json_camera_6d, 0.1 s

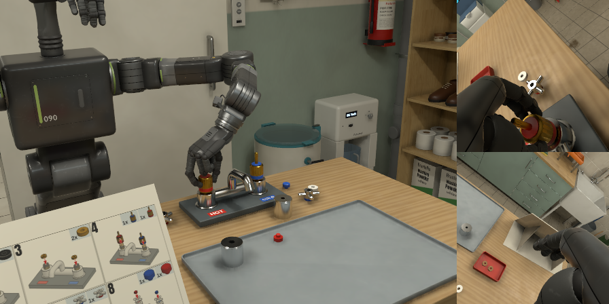R -280 -276 965, 3 94 34, 47 28 -84, 96, tips 15 -12 123, 21 106 124, 4 106 125, -13 107 122, -28 104 102. L -57 69 1171, 5 94 34, 88 -20 42, 26, tips 13 -27 124, 24 -68 125, 5 -67 125, -10 -43 56, -22 -42 51. Camera 1402, -4 -94 -34
{"right": {"position": [-0.280, -0.276, 0.965], "rotation": [0.885, -0.186, 0.428, 0.465, 0.285, -0.838], "gripper": 0.096, "thumb": [0.015, -0.012, 0.123], "index": [0.021, 0.106, 0.124], "middle": [0.004, 0.106, 0.125], "ring": [-0.013, 0.107, 0.122], "little": [-0.028, 0.104, 0.102]}, "left": {"position": [-0.057, 0.069, 1.171], "rotation": [-0.465, -0.282, 0.839, 0.884, -0.197, 0.424], "gripper": 0.026, "thumb": [0.013, -0.027, 0.124], "index": [0.024, -0.068, 0.125], "middle": [0.005, -0.067, 0.125], "ring": [-0.010, -0.043, 0.056], "little": [-0.022, -0.042, 0.051]}}

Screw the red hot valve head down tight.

{"right": {"position": [-0.280, -0.276, 0.965], "rotation": [0.885, -0.186, 0.427, 0.465, 0.284, -0.839], "gripper": 0.096, "thumb": [0.015, -0.012, 0.123], "index": [0.021, 0.106, 0.124], "middle": [0.004, 0.106, 0.125], "ring": [-0.013, 0.107, 0.122], "little": [-0.028, 0.104, 0.102]}, "left": {"position": [-0.059, 0.068, 1.171], "rotation": [-0.190, -0.331, 0.924, 0.981, -0.096, 0.167], "gripper": 0.012, "thumb": [0.014, -0.034, 0.122], "index": [0.023, -0.064, 0.124], "middle": [0.005, -0.064, 0.123], "ring": [-0.010, -0.043, 0.056], "little": [-0.021, -0.042, 0.051]}}
